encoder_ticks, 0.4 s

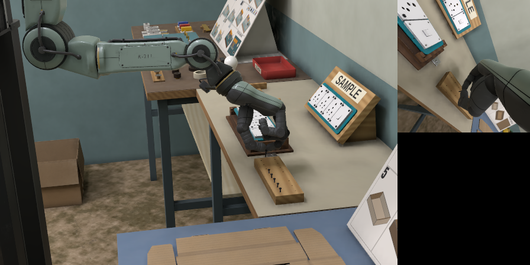R joints -1 -10 101 -17 -49 -15, 528 -45 55, 11 -43 -90, 97 23 0, 0, tips 22 47 128, 25 65 131, 8 52 85, -13 49 75. Torso joints 794. Base. Camera 528 -1388 619, -10 93 -36, 99 9 -4
2032,1935,3195,1859,1489,1879,0,22,47,128,25,65,131,8,52,85,-13,49,75,794,0,0,2048

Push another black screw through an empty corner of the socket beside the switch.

1850,1958,3189,1736,1402,2081,0,22,48,127,25,63,130,8,52,85,-13,49,75,794,0,0,2048
